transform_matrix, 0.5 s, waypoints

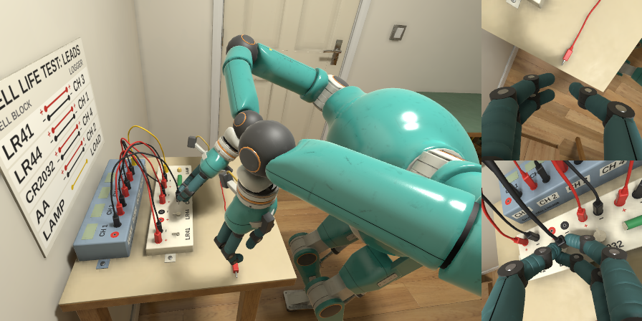R 575 39 84, 64 7 -76, -24 -93 -29, 0, tips 0 -9 145, 12 11 147, -12 -2 142. L 463 241 125, 1 -14 -99, -90 -44 5, 17, tips 0 18 145, 12 -17 146, -12 -16 146. Base. Camera 553 550 526, -18 -82 -55, -98 16 8
right matrix: 0.728 -0.242 0.642 0.575 -0.371 -0.926 0.072 0.039 0.577 -0.291 -0.763 0.084; gripper: 0.000; thumb: 0.000 -0.009 0.145; index: 0.012 0.011 0.147; middle: -0.012 -0.002 0.142
left matrix: 0.438 -0.899 0.013 0.463 -0.889 -0.436 -0.143 0.241 0.134 0.051 -0.990 0.125; gripper: 0.017; thumb: 0.000 0.018 0.145; index: 0.012 -0.017 0.146; middle: -0.012 -0.016 0.146
base: 0.000 0.000 0.000

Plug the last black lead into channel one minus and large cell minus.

right matrix: 0.727 -0.242 0.642 0.587 -0.371 -0.926 0.072 0.039 0.577 -0.291 -0.763 0.082; thumb: 0.000 0.001 0.140; index: 0.012 -0.007 0.139; middle: -0.012 -0.004 0.141
left matrix: 0.438 -0.899 0.011 0.463 -0.889 -0.435 -0.143 0.240 0.133 0.053 -0.990 0.125; thumb: 0.000 0.018 0.146; index: 0.012 -0.015 0.147; middle: -0.012 -0.017 0.146
